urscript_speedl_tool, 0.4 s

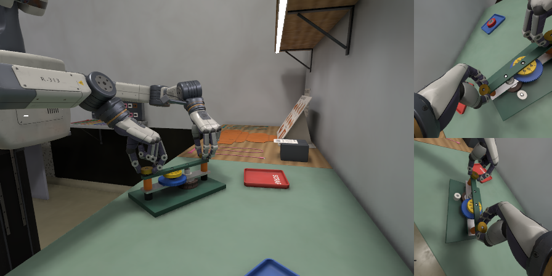R -159 199 575, 0 100 -1, 98 1 20, 22, tips 16 29 124, 24 64 125, 6 67 125, -9 40 61, -21 40 54. L -12 199 708, 0 100 0, -59 0 81, 22, tips 15 -28 124, 24 -64 126, 6 -66 125, -10 -40 59, -21 -39 54. Base. Camera 1121, 0 20 98, 100 0 0

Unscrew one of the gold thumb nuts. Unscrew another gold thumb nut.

speedl(in_tool([-0.001, -0.002, -0.002, 0.00, 0.00, -1.53]), a=5) # right
rq_move(236) # right
set_thumb([0.000, 0.000, 0.000]) # right
set_index([0.000, 0.000, 0.000]) # right
set_middle([0.000, 0.000, 0.000]) # right
set_ring([0.000, 0.002, -0.006]) # right
set_little([-0.002, 0.001, -0.006]) # right
speedl(in_tool([0.001, -0.003, -0.003, 0.01, -0.01, -1.55]), a=5) # left
rq_move(234) # left
set_thumb([0.000, 0.000, 0.000]) # left
set_index([0.000, 0.000, 0.000]) # left
set_middle([0.000, 0.000, 0.000]) # left
set_ring([0.000, -0.002, -0.003]) # left
set_little([-0.001, -0.003, -0.004]) # left
set_base([0.000, 0.000, 0.000])
